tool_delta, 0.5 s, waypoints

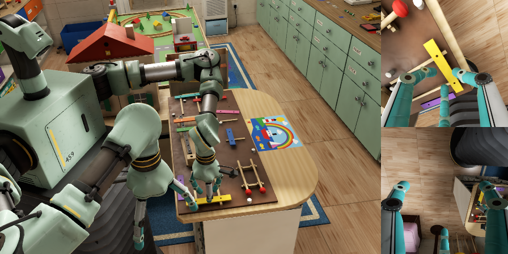R -117 565 464, 0 100 0, 35 0 93, 142, tips 0 -82 147, 71 41 147, -71 41 147. L -2 812 739, 0 100 0, 10 0 -99, 36, tips 0 26 147, 23 -13 147, -23 -13 147. Base. Camera 863, -4 59 81, 100 7 0

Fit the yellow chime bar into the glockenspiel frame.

R500500500 L500500520500500500501t500500500i499500500m500499500 B500500500
